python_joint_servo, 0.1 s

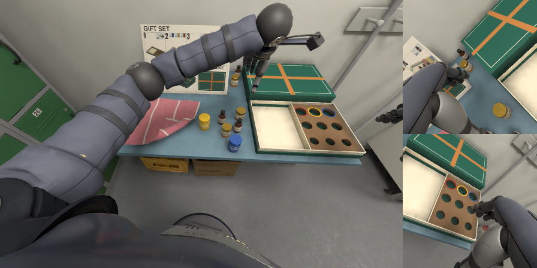R joints 12 133 -18 127 104 -31 32, 425 -387 253, 0 0 -100, 100 0 0, 96, tips 15 -12 123, 21 106 124, 4 106 125, -13 107 122, -28 104 102. L joints 83 5 -66 81 43 -97 64, 607 -54 231, 0 0 -100, -100 0 0, 96, tips 15 12 123, 21 -106 124, 4 -106 125, -13 -107 122, -28 -104 102. Torso joints 729. Base. Head 14 55. Camera 118 15 549, 56 14 -82, 24 -97 0
right.servo_j([0.202, 2.317, -0.307, 2.214, 1.816, -0.542, 0.563])
right.gripper.move(0.096)
right.move_thumb(0.015, -0.012, 0.123)
right.move_index(0.021, 0.106, 0.124)
right.move_middle(0.004, 0.106, 0.125)
right.move_ring(-0.013, 0.107, 0.122)
right.move_little(-0.028, 0.104, 0.102)
left.servo_j([1.448, 0.081, -1.159, 1.412, 0.756, -1.696, 1.111])
left.gripper.move(0.096)
left.move_thumb(0.015, 0.012, 0.123)
left.move_index(0.021, -0.106, 0.124)
left.move_middle(0.004, -0.106, 0.125)
left.move_ring(-0.013, -0.107, 0.122)
left.move_little(-0.028, -0.104, 0.102)
torso.move(0.729)
base.move(0.000, 0.000, 0.000)
head.move(0.246, 0.960)

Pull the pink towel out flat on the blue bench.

right.servo_j([0.198, 2.320, -0.303, 2.215, 1.814, -0.542, 0.567])
left.servo_j([1.446, 0.087, -1.157, 1.419, 0.757, -1.697, 1.111])
base.move(0.009, 0.000, 0.093)
